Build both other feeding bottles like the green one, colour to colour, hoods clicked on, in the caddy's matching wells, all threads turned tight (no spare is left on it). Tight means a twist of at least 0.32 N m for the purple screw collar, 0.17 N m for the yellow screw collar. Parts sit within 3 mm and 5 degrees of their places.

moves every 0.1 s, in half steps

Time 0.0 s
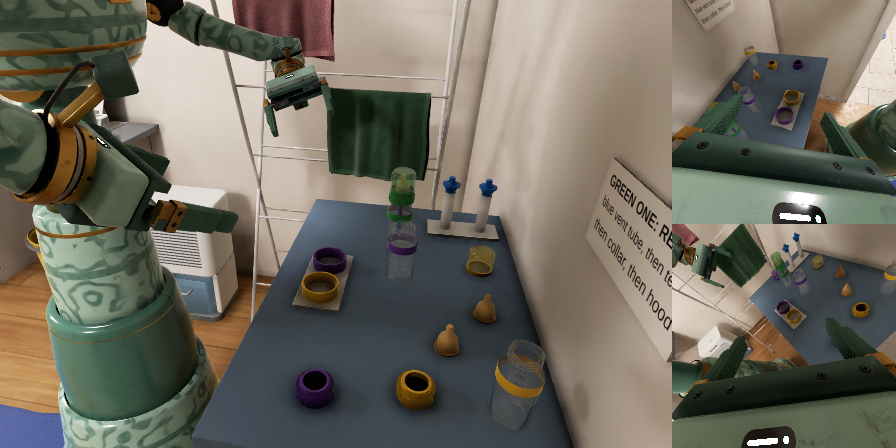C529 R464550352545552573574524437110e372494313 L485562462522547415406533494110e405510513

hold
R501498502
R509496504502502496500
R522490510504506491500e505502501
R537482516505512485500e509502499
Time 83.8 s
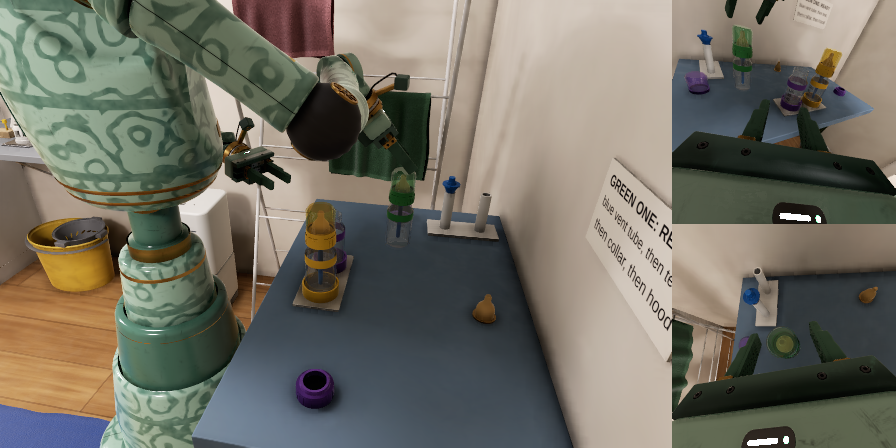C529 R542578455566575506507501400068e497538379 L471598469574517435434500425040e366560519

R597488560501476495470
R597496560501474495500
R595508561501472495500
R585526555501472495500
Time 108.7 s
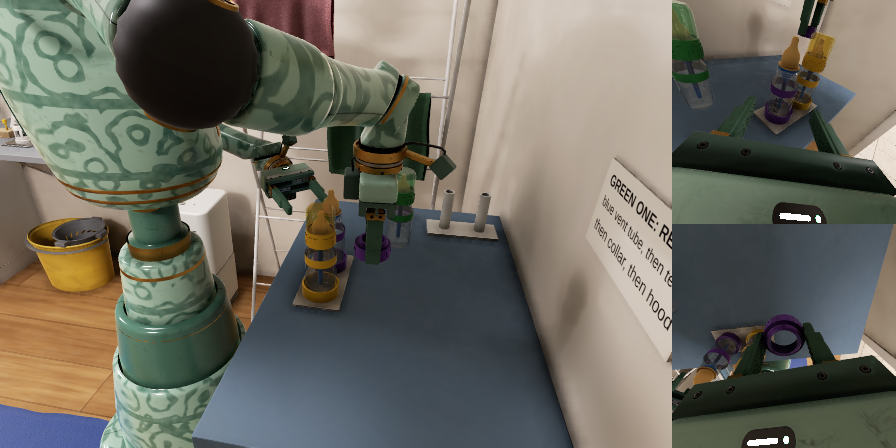C529 R515585386500600500502500400052e477513327 L489604449547521414413500452076e401569523

R467452600501398502500 L546520451504518502500
R466462602503400501500 L529512470503510501500
R465470603503400501500 L513506486
R465478601503400501500
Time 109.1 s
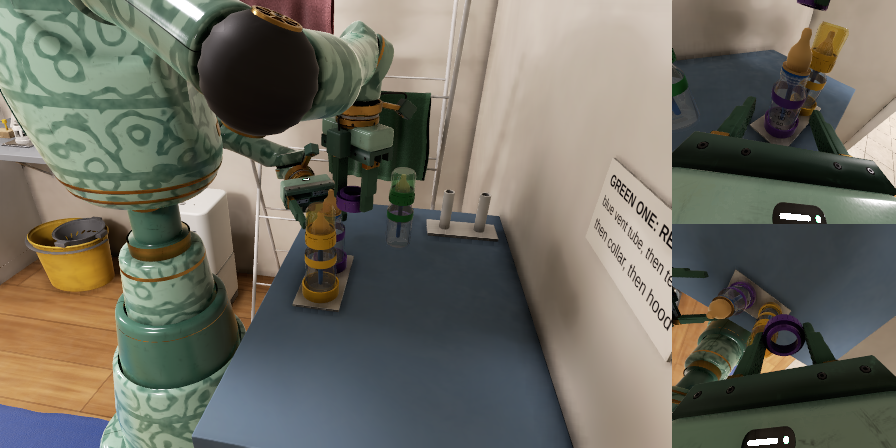C529 R509577407500600500570500428052e487517338 L496607442539522411409500460076e413570518

R469488594500400500500 L498500501500500500500
R471496586502400499500
R476506574503400501500
R479512560501408502500
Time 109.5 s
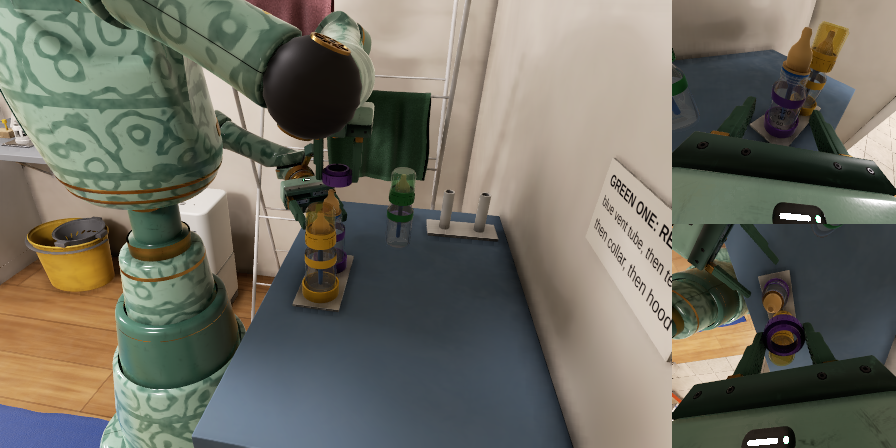C529 R503576426500600500600500495052e496523354 L496607442539522411408500460076e413570518

R484518541500428500500
R491520524502452499500
R496514509503478501500
hold
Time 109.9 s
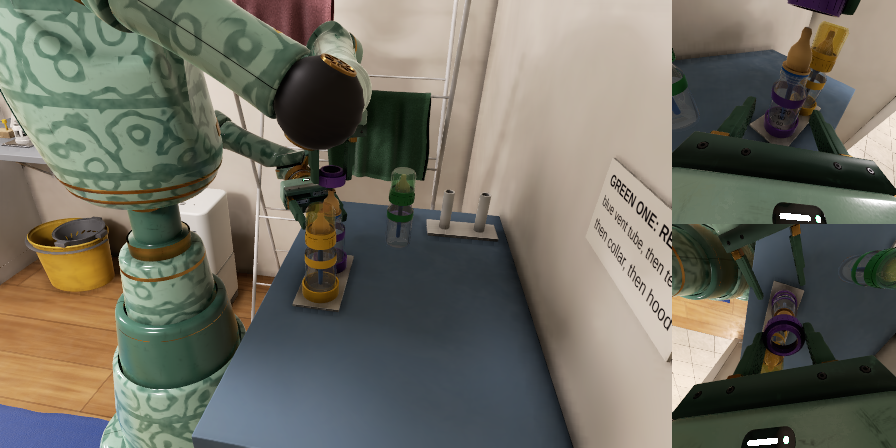C529 R500579432500600500595500533052e497528360 L496607442539522411409500460076e413570518

R500500500500500500500
hold
L501500497
L504504486
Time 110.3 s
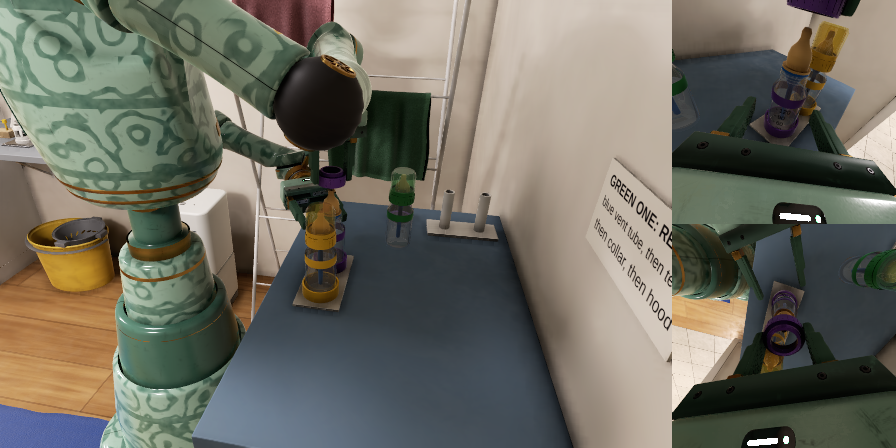C529 R501580432500600500594500533052e497528360 L496607442539522411409500460076e413570518

L507510473
L510514457
R500502500 L514516448
R501512497 L515514454
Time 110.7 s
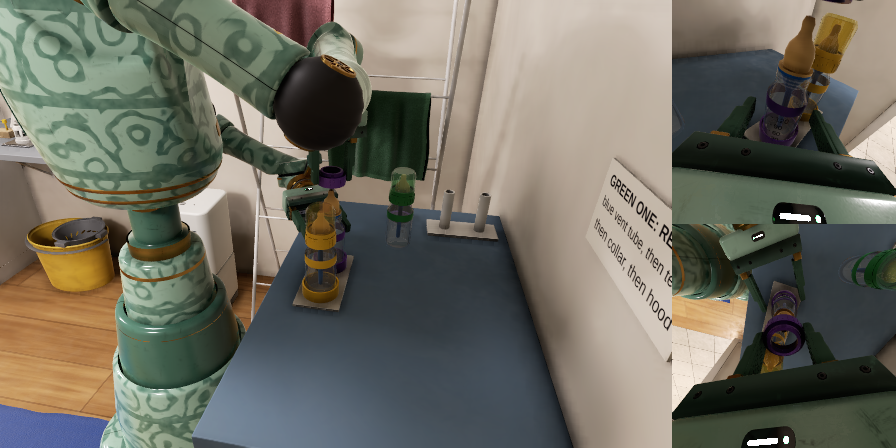C529 R501580432500600500595500533052e497528360 L499610433539522411408500460076e417570511

R501524497 L512508465
R501536497 L508504482
R499544498 L503500494500500500468
R500540500
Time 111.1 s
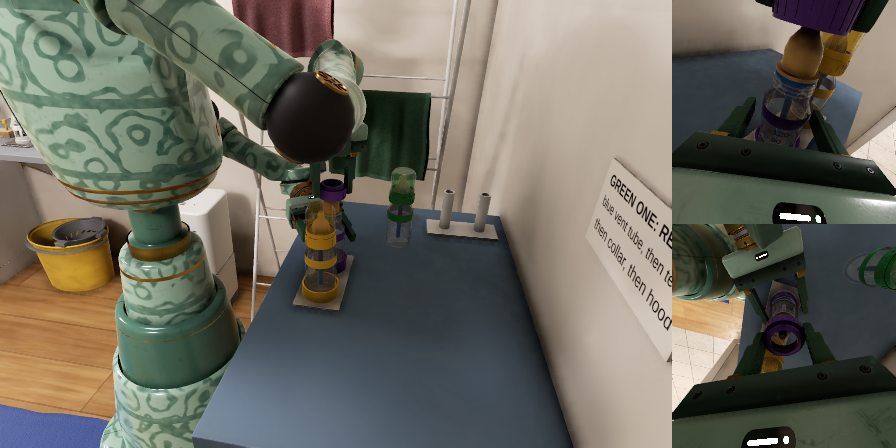C529 R501587432499600500595501533052e494532360 L501612429539522411408500460071e420570506

R500532500
R498518501
hold
hold
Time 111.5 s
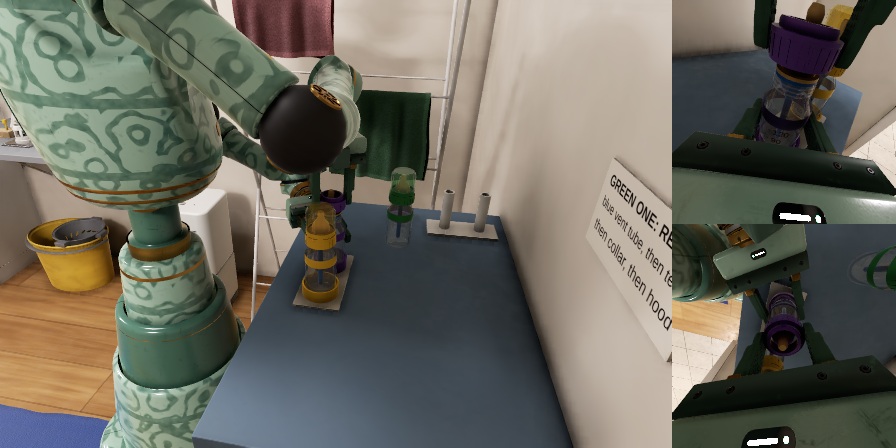C529 R501592432500600500594500533052e492535360 L501612429539522411408500460054e420570506

hold
R499502498
R497506499
R497512499
R498514501
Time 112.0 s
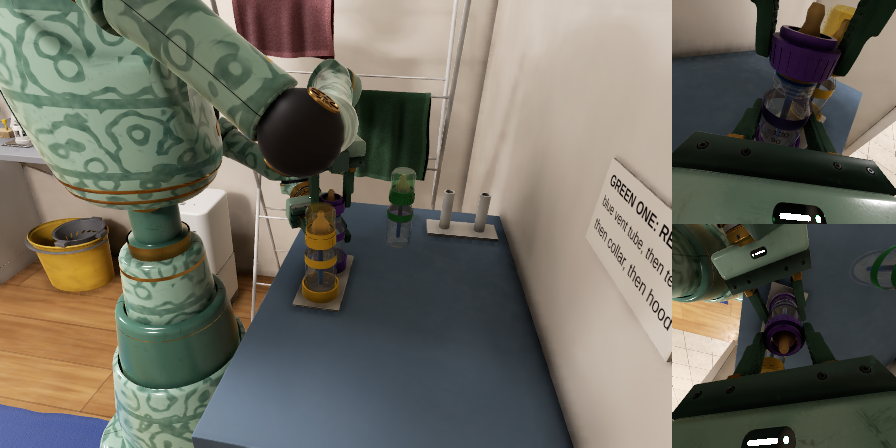C529 R501594432500600500595500533052e492535360 L501612429539522411408500460054e420570506

R498516501
R498514501
R500508500
hold
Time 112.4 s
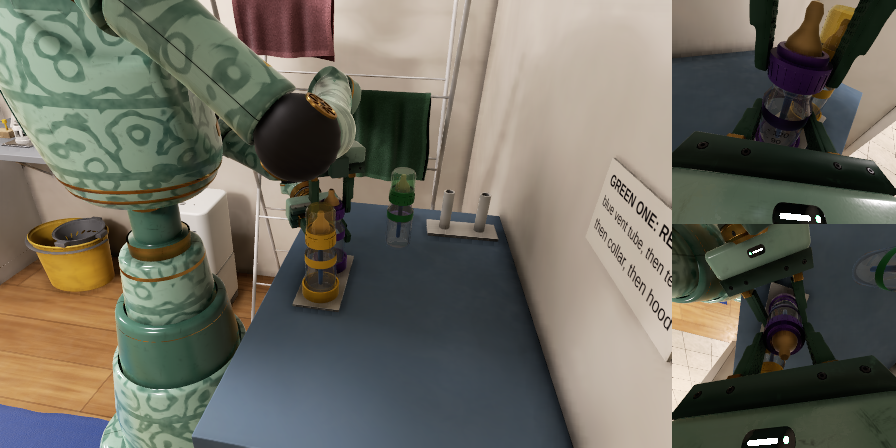C529 R501596432500600500594500533053e491537360 L501611429539522411409499460054e420570506

hold
hold
R498500501500524500500
R498502501500566500500
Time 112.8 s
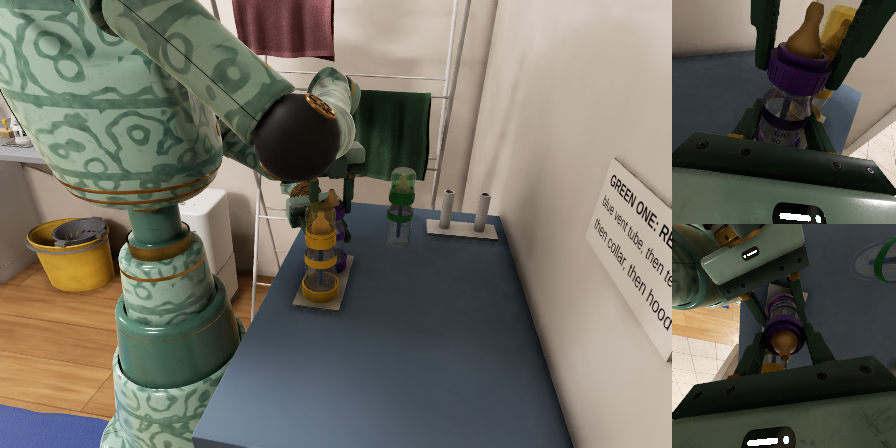C529 R501596432500600500598500520052e491537360 L500612429539522411408499460054e420570506

R498502501500598500500
R500502500498610501500
R500502500498610501500
R497502499498610501500
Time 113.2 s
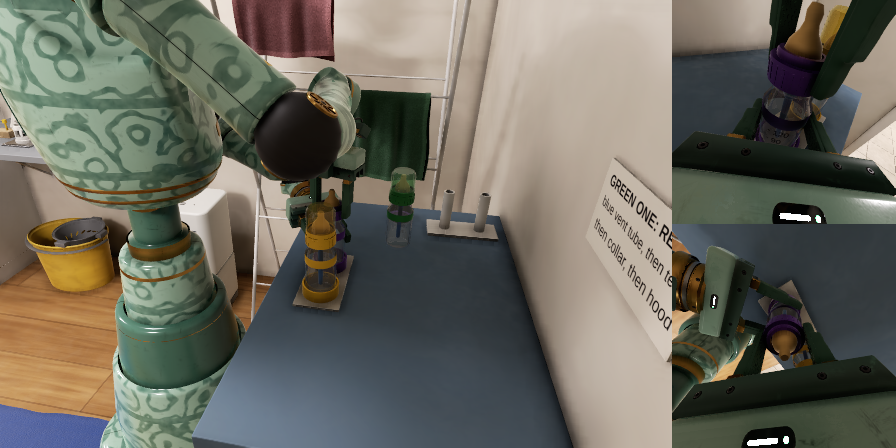C529 R501596432500600500583500444052e491536360 L501612429539522411408499460054e420570506

R497502499500610500500
R497502499501610502500
R498502501499610503500
R498502501499612503500
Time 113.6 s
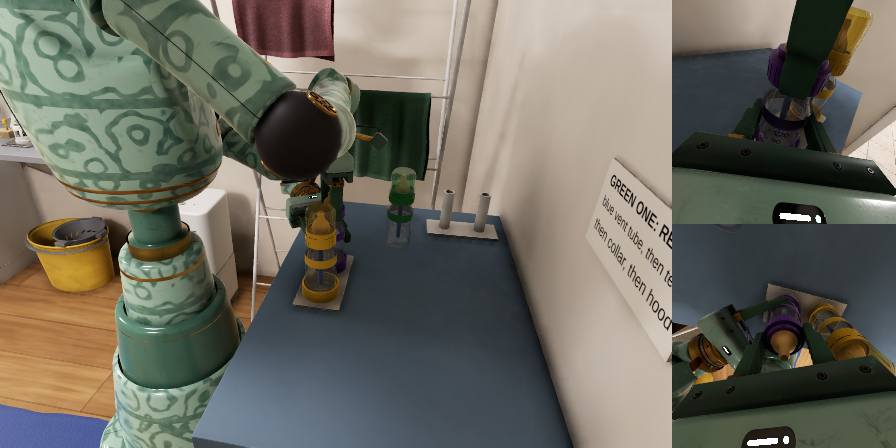C529 R501596432501600500517500401052e491536360 L500612429539522411408499460054e420570507

R498502501498610501500
R498500501500610500500
R498502501500610500500
R500502500501610502500
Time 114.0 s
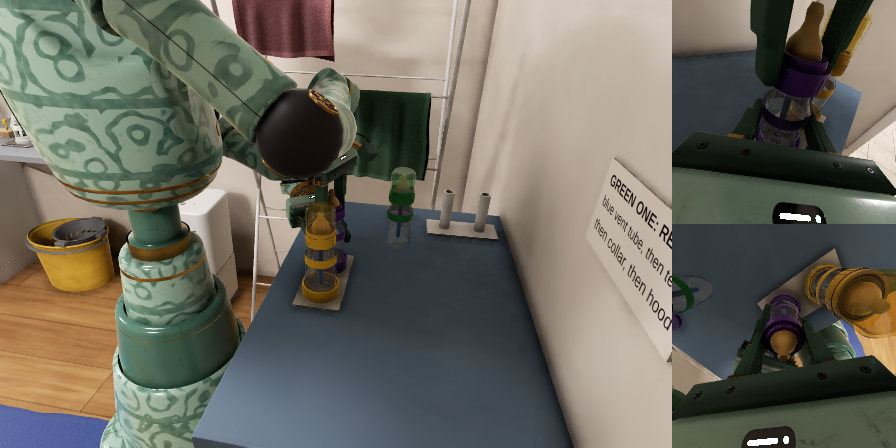C529 R501596432501600500440500420052e491536360 L500612429539522411408500460054e420570506

R500502500501610502500
R498500501498612501500
R498500501498610501500
R498502501498610501500
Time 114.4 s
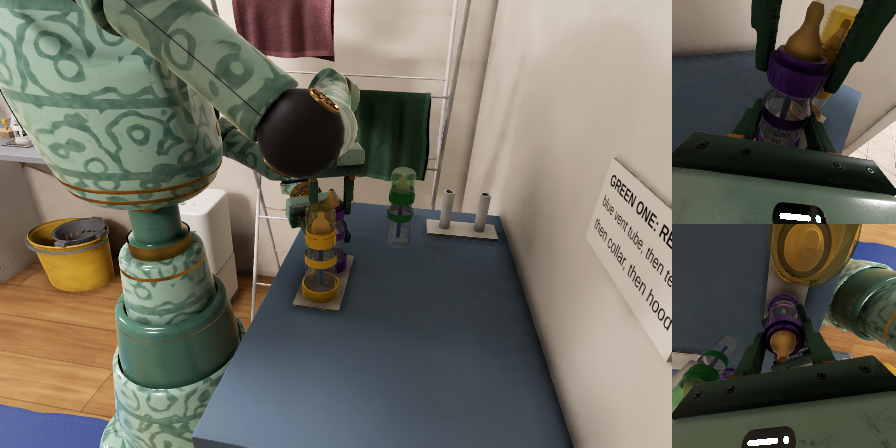C529 R501597432501600500401501488052e492536360 L500612429539522411408499460054e420570506

R500502500501610502500
R499502498501610502500
R498502501500610500500
R498500501498610501500
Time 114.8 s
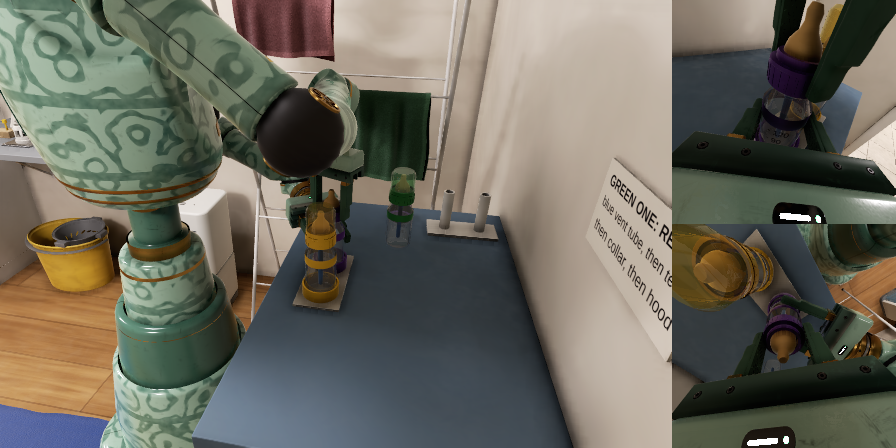C529 R501597432501600500423501564052e492535360 L500612429539522411408499460054e420570507

R498500501499610503500
R500502500501610502500
R498502501501610502500
R498500501501610502500
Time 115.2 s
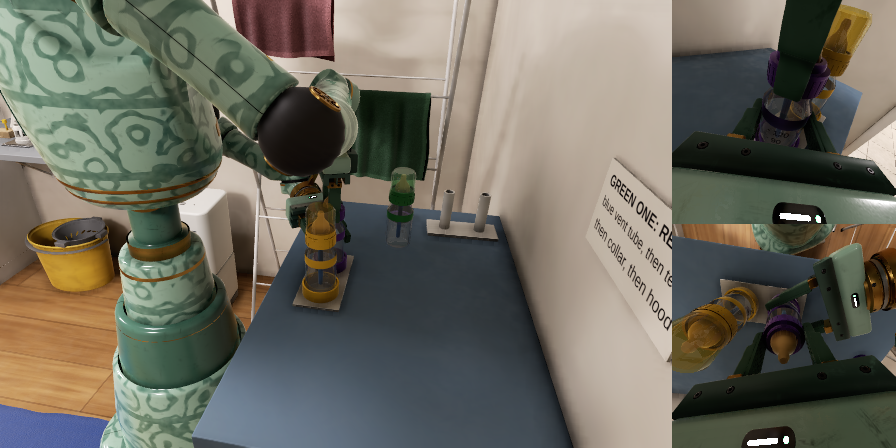C529 R501597432501600500494500600052e492535360 L500612429539523411408499460054e420570507

R498500501501612502500
R498502501501610502500
R498502501500586500500
R498500501500542500500
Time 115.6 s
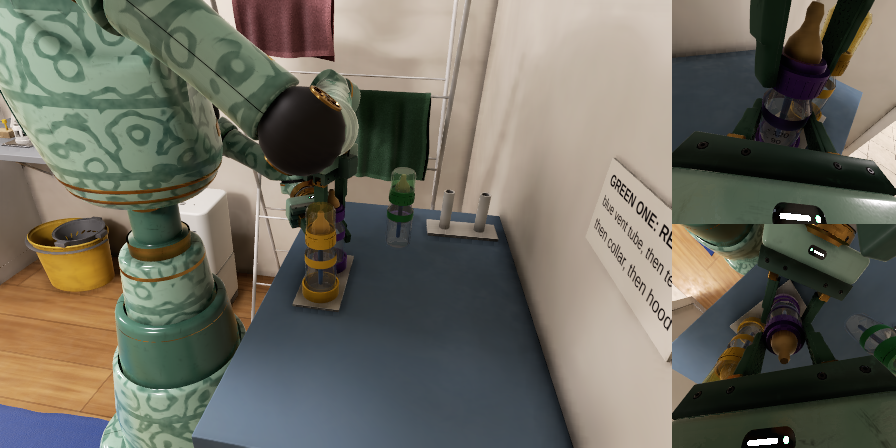C529 R501597432501600500558500581052e492535360 L500612429539522411408500460054e420570506

R498500501501512502500
hold
hold
R498500501500500500511
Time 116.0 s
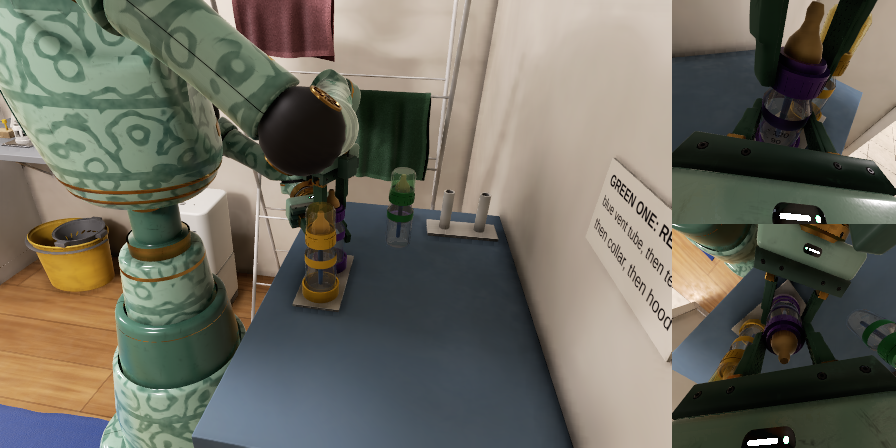C529 R501597432500600500559500580052e492535360 L500612429539522411408500460054e420570506

hold
hold
hold
R499500498501476502500
